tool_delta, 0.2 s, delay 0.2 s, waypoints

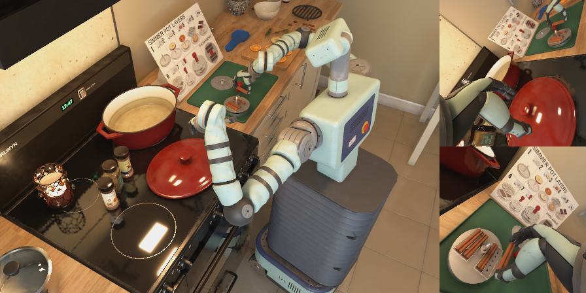R 103 996 1327, 0 100 0, -74 0 68, 57, tips 13 3 105, 20 73 105, 5 73 105. L -60 890 912, 0 100 0, 54 0 -84, 62, tips 13 -2 104, 20 -77 106, 5 -76 105. Base. Camera 1996, 0 71 70, 100 -1 0

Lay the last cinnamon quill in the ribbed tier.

R500500510500500500485t500511500i499493500m500495500 L500500500501500500500t501501501i500500500m500500500 B500500500
